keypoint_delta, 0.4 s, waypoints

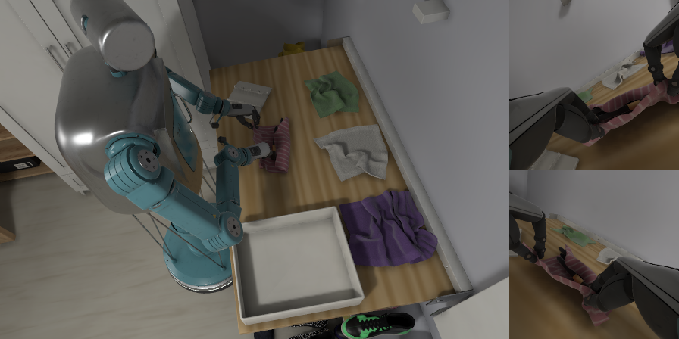R -86 1080 759, 4 93 36, 94 -15 29, 0, tips 14 38 125, 21 48 125, 5 50 124. L -111 1075 900, 38 92 -11, -91 34 -24, 0, tips 14 -37 125, 17 -51 126, 4 -48 126. Base. Camera 1915, -9 84 54, 99 11 0

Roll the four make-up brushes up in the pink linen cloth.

R518488508493502491493503491t503524491i498487493m500494497 L530478508477504494479508494t504476491i503516493m501509495 B500500500
